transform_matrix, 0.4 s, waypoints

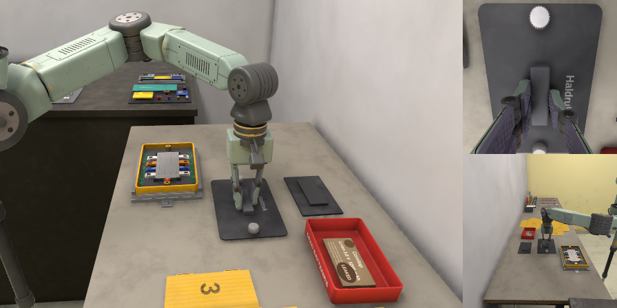R 701 -27 27, 0 0 -100, 100 -1 0, 21. Base. Camera 566 -630 459, 14 87 -47, 99 -14 3
matrix: 0.006 1.000 0.003 0.701 1.000 -0.006 -0.002 -0.027 -0.002 0.003 -1.000 0.027; gripper: 0.021
base: 0.000 0.000 0.000

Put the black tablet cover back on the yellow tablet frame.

matrix: 0.006 1.000 0.004 0.691 1.000 -0.006 -0.004 -0.018 -0.004 0.004 -1.000 0.066; gripper: 0.011
